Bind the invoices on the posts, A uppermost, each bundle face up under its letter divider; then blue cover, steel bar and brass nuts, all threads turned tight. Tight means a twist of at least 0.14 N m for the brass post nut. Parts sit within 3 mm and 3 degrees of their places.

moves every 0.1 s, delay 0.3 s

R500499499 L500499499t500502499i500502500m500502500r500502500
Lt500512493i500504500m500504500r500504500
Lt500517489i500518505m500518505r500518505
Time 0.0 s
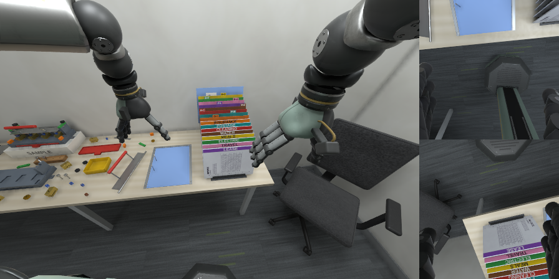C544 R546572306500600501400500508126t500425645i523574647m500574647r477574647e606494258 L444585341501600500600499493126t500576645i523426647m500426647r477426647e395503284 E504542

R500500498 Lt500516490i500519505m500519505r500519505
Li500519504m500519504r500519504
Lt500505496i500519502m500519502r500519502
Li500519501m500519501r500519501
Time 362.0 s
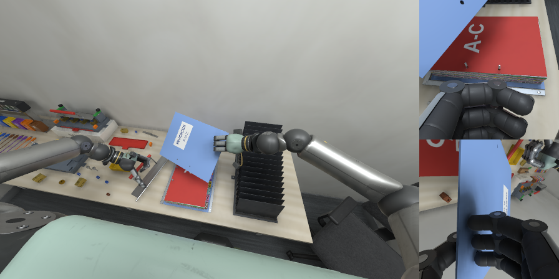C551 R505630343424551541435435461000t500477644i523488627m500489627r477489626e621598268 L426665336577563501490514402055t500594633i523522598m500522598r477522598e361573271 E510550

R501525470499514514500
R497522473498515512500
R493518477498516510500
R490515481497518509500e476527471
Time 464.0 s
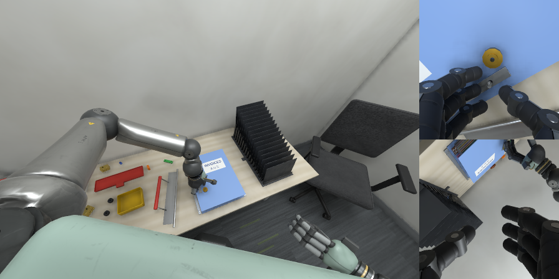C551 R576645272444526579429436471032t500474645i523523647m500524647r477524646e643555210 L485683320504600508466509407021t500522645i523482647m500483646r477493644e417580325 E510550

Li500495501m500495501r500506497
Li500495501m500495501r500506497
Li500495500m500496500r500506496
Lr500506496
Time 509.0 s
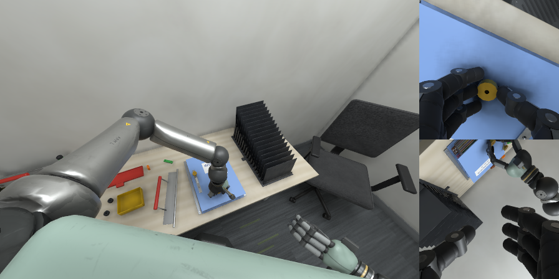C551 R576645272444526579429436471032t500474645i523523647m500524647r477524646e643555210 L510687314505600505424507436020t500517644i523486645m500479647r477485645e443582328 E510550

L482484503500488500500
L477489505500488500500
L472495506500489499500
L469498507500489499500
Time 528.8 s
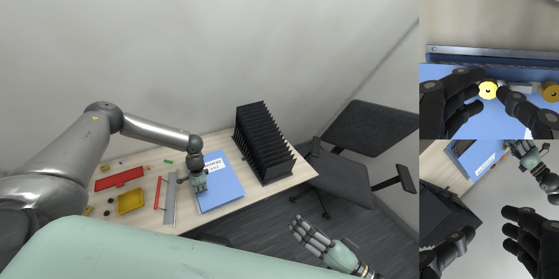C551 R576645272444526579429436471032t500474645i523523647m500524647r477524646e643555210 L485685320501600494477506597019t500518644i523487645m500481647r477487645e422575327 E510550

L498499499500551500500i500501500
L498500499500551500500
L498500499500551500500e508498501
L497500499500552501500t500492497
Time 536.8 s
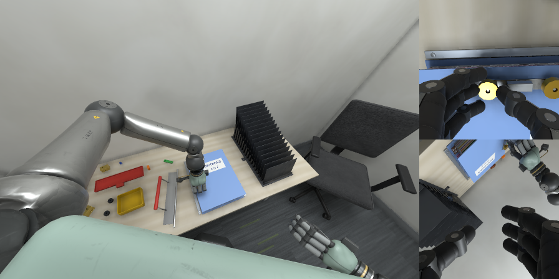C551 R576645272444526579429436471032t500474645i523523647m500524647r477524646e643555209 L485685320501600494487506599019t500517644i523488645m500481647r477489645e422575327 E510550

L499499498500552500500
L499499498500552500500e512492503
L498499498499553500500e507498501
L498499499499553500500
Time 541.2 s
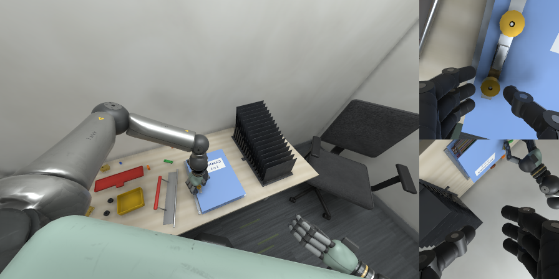C551 R576645272444526579429436471032t500474645i523523647m500524647r477524646e643555210 L485683320495600496579507562033t500526645i523476647m500476647r477476647e424577328 E510550

L498499499501447500500
L499500498500448500500e490509494
L500500498500447499500
L500499498501448500500
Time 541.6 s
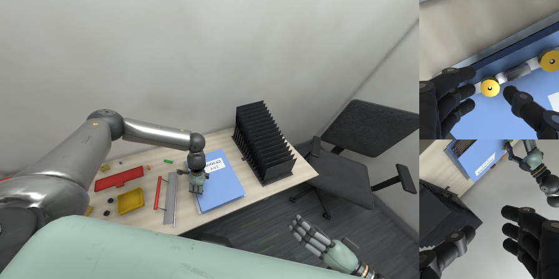C551 R576645272444526579429436471032t500474645i523523647m500524647r477524646e643555210 L485683320499600494510506599033t500526645i523476647m500476647r477476647e419582325 E510550

L499499499500448500500
L499499499500448500500e493506495
L499500499501447500500e497497500
L499500499501447500500
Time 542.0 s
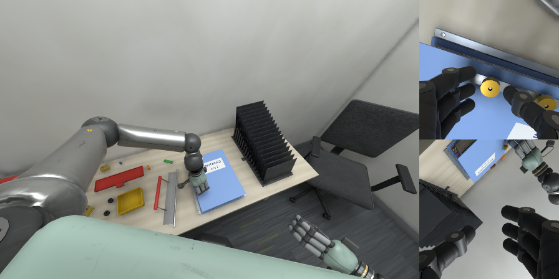C551 R576645272444526579429436471032t500474645i523523647m500524647r477524646e643555210 L485683320504600495435506576033t500526645i523476647m500476647r477476647e414586322 E510550

L500499499500448500500e498505498
L499499499500447500500e501500501
L499500499501447500500e504497503
L500499499501447500500e506496504
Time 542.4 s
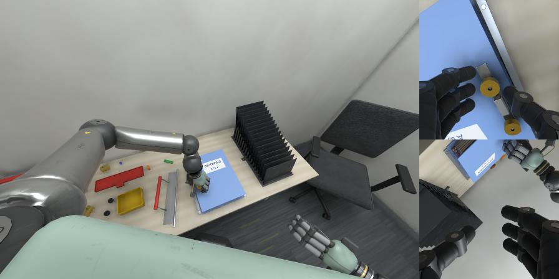C551 R576646272444526579429436471032t500474645i523523647m500524647r477524646e643555210 L485683320506600500400506507033t500526645i523476647m500476647r477476647e412588321 E510550

L500499500501447499500e508496504
L499499500500451500500
L499500499500470500500
L499500499500490500500
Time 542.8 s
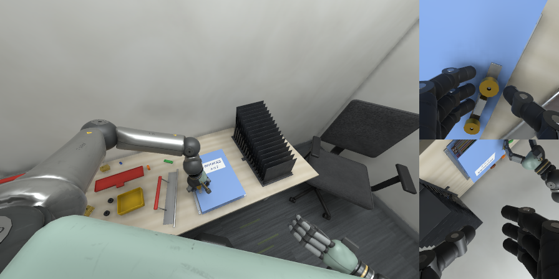C551 R576645272444526579429436471032t500474645i523523647m500524647r477524646e643555210 L485683320504600504426506433033t500526645i523476647m500476647r477476647e414587321 E510550

hold
hold
L499503500t500499500i500502500m500502500r500502500
L498505500t500495500i500505500m500506500r500505500
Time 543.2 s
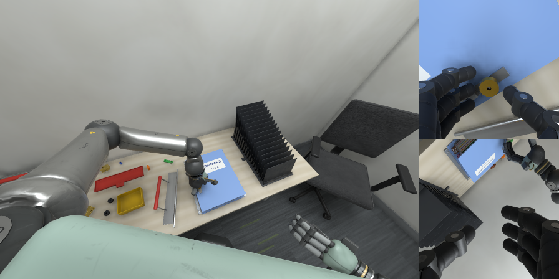C551 R576645272444526579429436471032t500474645i523523647m500524647r477524646e643555210 L485683320502600505464506407033t500526645i523476647m500476647r477476647e416588322 E510550

L498504500t500492500
Lt500496500i500505500m500506500r500505500
L499500499500502500500t500496500i500505500m500506500r500505500
L499499499500508500500t500501500i500505500r500505500
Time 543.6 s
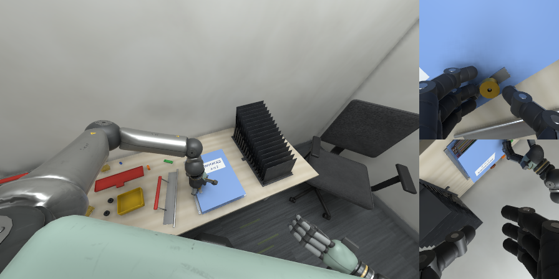C551 R576645272444526579429436471032t500474645i523523647m500524647r477524646e643555210 L485685320502600505464506407027t500524645i523478647m500479647r477479647e416589322 E510550

L499499499500526500500t500497499i500500499m500502499r500500499e498494502
L499500499500544500500t500493498i500501499m500503498r500501499
L499500499500552499500t500489497i500502499m500506498r500502499e497488503
L499499500499553499500i500503499m500506498r500503499
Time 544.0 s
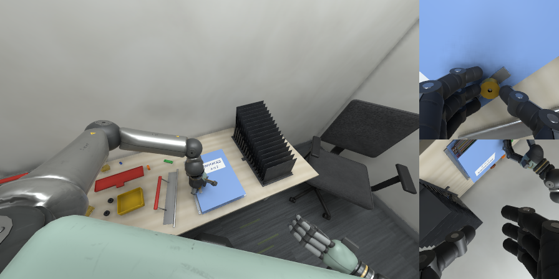C551 R576645272444526579429436471032t500474645i523523647m500524647r477524646e643555210 L485685320502600505454506411021t500522645i523484647m500482648r477484647e416589322 E510550

L499499500500553500500i500503499m500508497r500503499
L499500500500553500500t500491497i500503499m500509497r500503499
L500500500499553500500i500502500m500510497e506488506
L500499500499553500500
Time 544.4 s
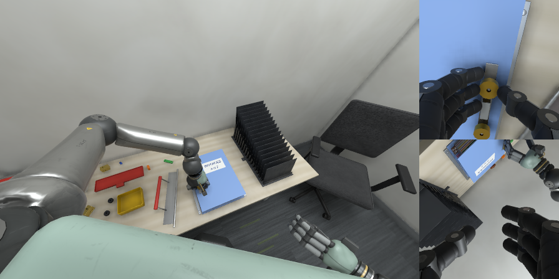C551 R576645272444526579429436471032t500474645i523523647m500524647r477524646e644555210 L485685320506600502405506468019t500519644i523486645m500481647r477486645e414584323 E510550

L500499500500554500500r500501500
L500500500500554500500t500491497
L499500499500552500500e514486507
L499500499499552500500
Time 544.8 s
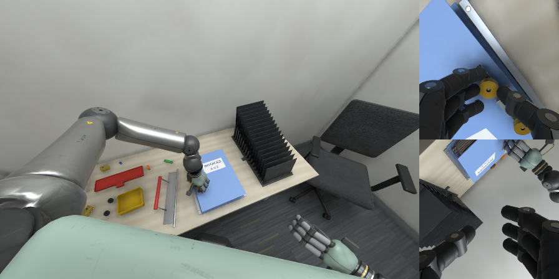C551 R576645272444526579429436471032t500474645i523523647m500524647r477524646e643555210 L485684320505600497412506546019t500518644i523488645m500481647r477488645e416579325 E510550

L499500499499553500500
L499500499500553500500
L499500499500553500500
L498500499500553500500e518486505
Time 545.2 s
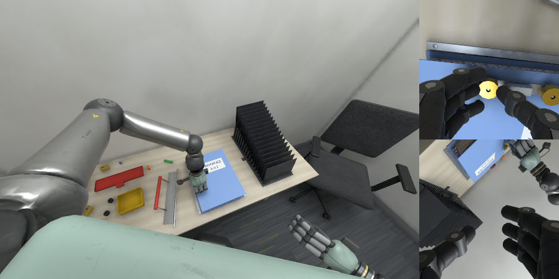C551 R576645272444526579429436471032t500474645i523523647m500524647r477524646e643555210 L485685320501600494472506596018t500518644i523488645m500481647r477488645e422574328 E510550

L498500499500553500500i500501500m500511497
L498500499499553500500e510496502
L498500499499552500500
L498500499500552500500t500497499i500498501m500508498r500498501e506499501
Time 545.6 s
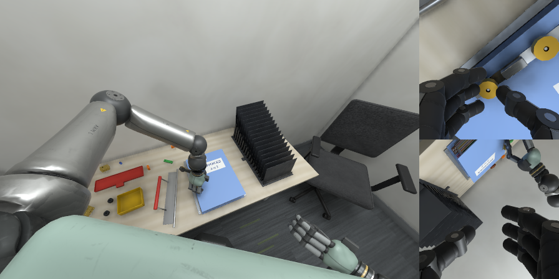C551 R576645272444526579429436471032t500474645i523523647m500524647r477524646e643555210 L485684320497600495550506586018t500517644i523488645m500481647r477488645e429568330 E510550

L498500499500552500500e504502500
L498501500500553500500
L498501500500553500500e502501500
L498500500500553500500e499504499
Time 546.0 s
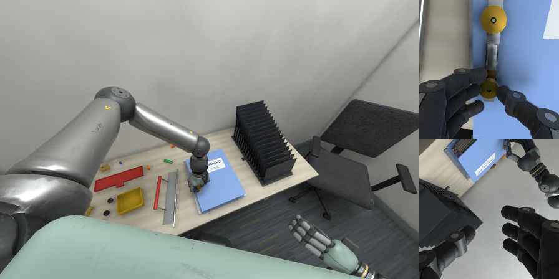C551 R576645272444526579429436471032t500474645i523523647m500524647r477524646e643555210 L485684320494600498597506524018t500518644i523488645m500482647r477487645e433566331 E510550

L498501500500553500500e496504499
L498501500500552500500
L498501500500553500500
L498501500500550500500
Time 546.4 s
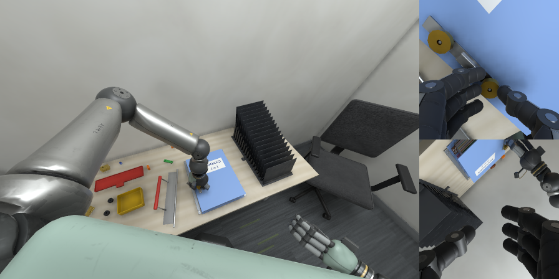C551 R576645272444526579429436471032t500474645i523523647m500524647r477524646e643555210 L485684320495600503584506447017t500519645i523487646m500484647r477487646e433566331 E510550

L498500500500531500500
hold
hold
Lt500494499m500504499
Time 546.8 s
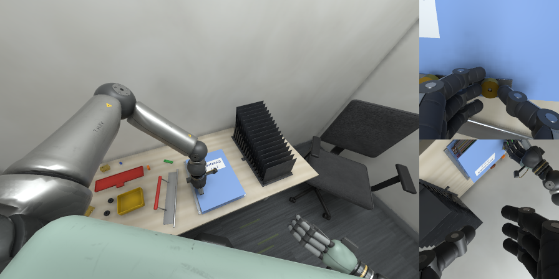C551 R576646272444526579429436471032t500474645i523523647m500524647r477524646e643556210 L485685320498600505526506404018t500519645i523487646m500484647r477486646e434564331 E510550

Lt500496499m500503499
Lt500499500m500501500
Lt500501500m500499500
Li500499500r500499500
Lt500501500i500498500m500499500r500498500
Lt500501500i500498500m500499500r500498500
L498500500t500503500i500496500m500497500r500496500
Lt500507499i500491500m500493499r500492500
Lt500507500m500494500r500492501
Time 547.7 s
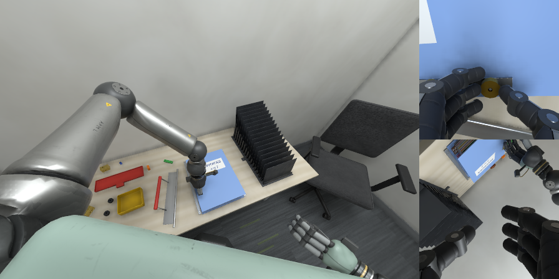C551 R576646272444526579429436471032t500474645i523523647m500524647r477524646e643555210 L485685320498600505523506403021t500521645i523486646m500483647r477486646e434563331 E510550

Lt500505500i500494501
Lt500501500m500498500r500497501
L500497499t500499500
L499495499t500498500i500499500r500499500
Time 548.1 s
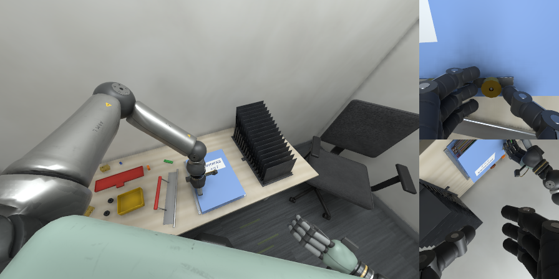C551 R576645272444526579429436471032t500474645i523523647m500524647r477524646e643555210 L485685320498600505523506403031t500526645i523479646m500477647r477479646e434563331 E510550

L499493499
L499492499
hold
hold
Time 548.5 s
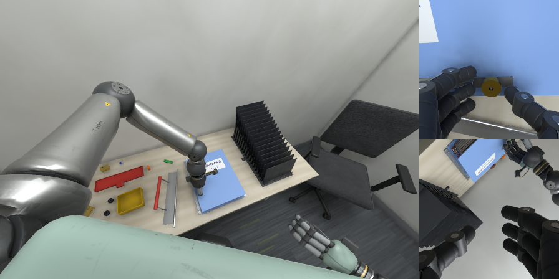C551 R576646272444526579429436471032t500474645i523523647m500524647r477524646e643555210 L485684320498600506523506403034t500527645i523476647m500476647r477476647e433562331 E510550

hold
Lt500502501i500496501m500498501r500495501
Lt500514504i500483503m500486503r500483503
Lt500528505i500453500m500468504r500453500
Lt500540501i500439490m500459500r500439491
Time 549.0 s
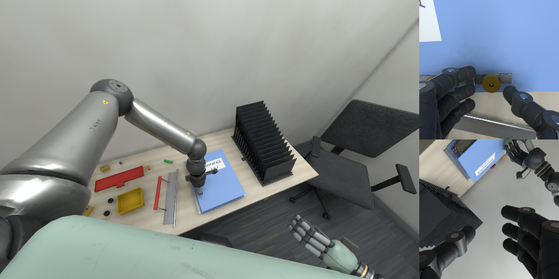C551 R576646272444526579429436471032t500474645i523523647m500524647r477524646e643555210 L485682320498600506523506403033t500526645i523475647m500475647r477476647e433561331 E510550

Lt500536497i500447484m500465496r500447484
Li500466482r500466482
Lt500514496i500483488r500484488
Li500491492m500496499r500491492
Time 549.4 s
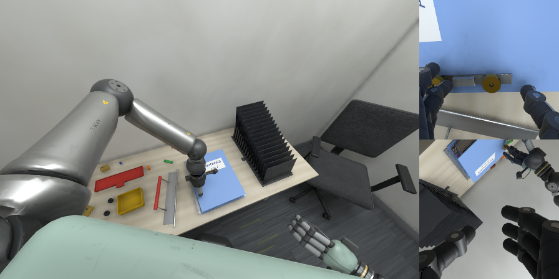C551 R576646272444526579429436471032t500474645i523523647m500524647r477524646e643555210 L485682320498600506523506403097t500556650i523423646m500440650r477422646e433561331 E510550

Lr500496497
L499499499500494500500t500499499m500504500r500496497
L499499499500483500500t500494499i500499499m500509500
L499499500500475499500t500491499m500511500
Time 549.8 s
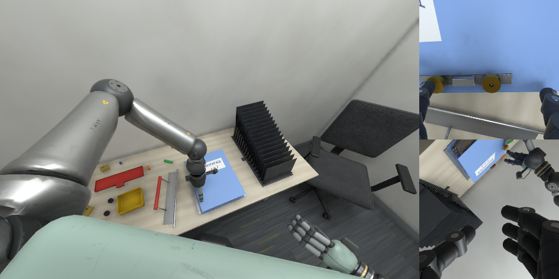C551 R576646272444526579429436471032t500474645i523523647m500524647r477524646e643555210 L485682320498600506523506403126t500574646i523399630m500426646r477401632e433561331 E510550

L499500499500473499500t500490500m500510500
L499500499500472499500t500491500m500510500
L499499499500472500500t500492500m500510500
L499499499500473500500t500493500m500511500
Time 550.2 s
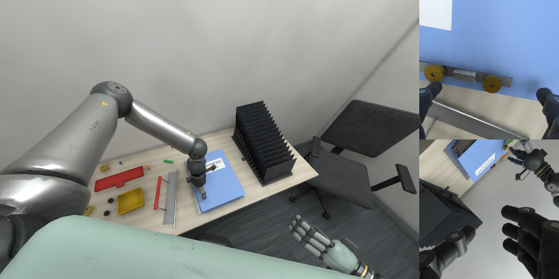C551 R576646272444526579429436471032t500474645i523523647m500524647r477524646e643555210 L485682320497600505549505413112t500567645i523398629m500436647r477399631e432562331 E510550

L499500499500473499500t500494500m500511500
L499500499500472499500t500493500m500512500
L498500499500473499500t500493499m500512500
L499499499500473499500t500492499m500512500
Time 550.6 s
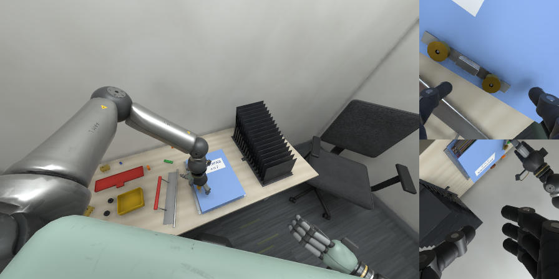C551 R576646272444526579429436471032t500474645i523523647m500524647r477524646e643555210 L485682320496600503580505441091t500558646i523398629m500449647r477399631e430566330 E510550

L499499499500473499500t500491500m500511500
L499500499500472499500t500491500m500511500e497504499
L499500499500472499500t500491500m500505500
L499499499500473499500t500491500m500505500
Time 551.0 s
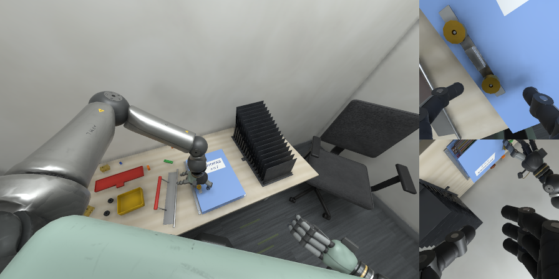C551 R576646272444526579429436471032t500474645i523523647m500524647r477524646e643555210 L485682320497600501598503479069t500550645i523398629m500463647r477399631e428569330 E510550

L499499499500473499500t500491500m500505500
L499500499500473500500t500490500
L499500499501473500500t500488500
L499499499501473499500t500496499i500500501m500507498r500499499
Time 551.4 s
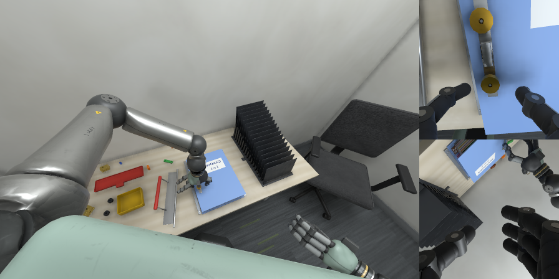C551 R576645272444526579429436471032t500474645i523523647m500524647r477524646e643555210 L485681320498600499598502521052t500540645i523398629m500471647r477399631e425571329 E510550

L499499499501473499500t500488497i500502502m500519494r500501501
L498500499501473499500t500498500i500500501m500499500r500498498
L499500499501472499500t500498501
L499499499500472500500t500500501
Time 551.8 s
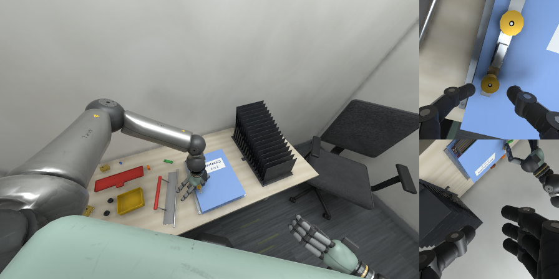C551 R576645272444526579429436471032t500474645i523523647m500524647r477524646e643555210 L485681320499600499581501559035t500531645i523397629m500478646r477399631e423574328 E510550

L499499499500472500500r500497497e499503499
L499500499501479500500
L499502499501491500500
L499502499
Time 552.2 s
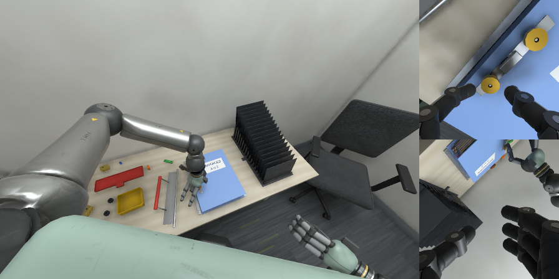C551 R576645272444526579429436471032t500474645i523523647m500524647r477524646e643555210 L485681320500600499549501587034t500528645i523398629m500476646r477400631e421577327 E510550

L499501499
hold
hold
L499501500
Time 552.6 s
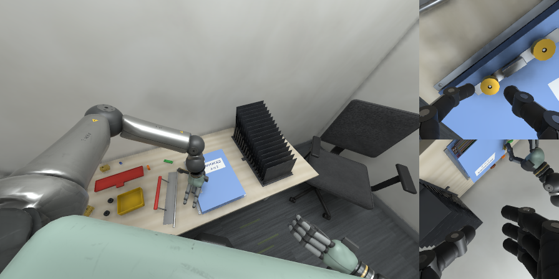C551 R576645272444526579429436471032t500474645i523523647m500524647r477524646e643555210 L485682320500600500537500593034t500527645i523398629m500475646r477400631e420578326 E510550

L500503500
L500505500
L499506500
L499506499
L499505499
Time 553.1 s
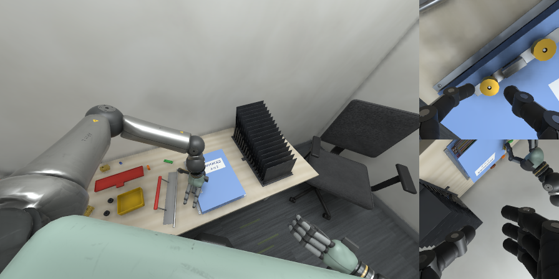C551 R576645272444526579429436471032t500474645i523523647m500524647r477524646e643555210 L485683320500600500537500593034t500527645i523398629m500475646r477400631e421578326 E510550

hold
hold
hold
Lt500497500m500503500r500498498
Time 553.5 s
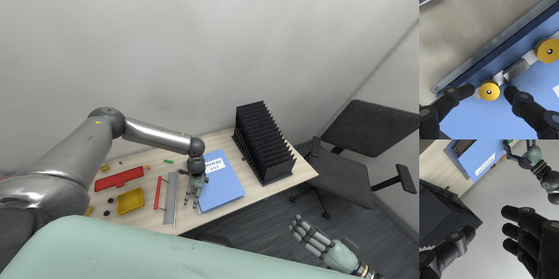C551 R576645272444526579429436471032t500474645i523523647m500524647r477524646e643555210 L485686320499600500537500593034t500527645i523398629m500475646r477400631e421580326 E510550

Lt500493500m500507500
Lt500490500m500510500
Lt500497499m500505499
Lt500487496i500504503m500518493r500500499
Lt500478490i500506505m500533482r500502502
Lt500471485i500506505m500541474r500505504
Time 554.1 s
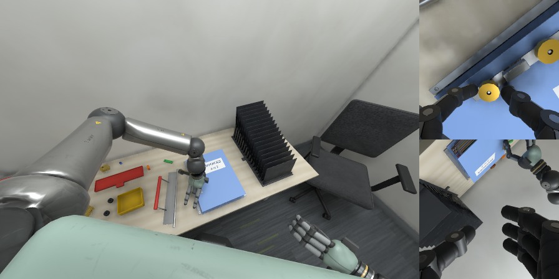C551 R576645272444526579429436471032t500474645i523523647m500524647r477524646e643555210 L485686320500600500537500593024t500522645i523398629m500480647r477400632e421580326 E510550

Li500506505m500540475r500505504
Lt500472485i500506505m500541474r500506504
Li500507505r500505503
Li500507504r500504503
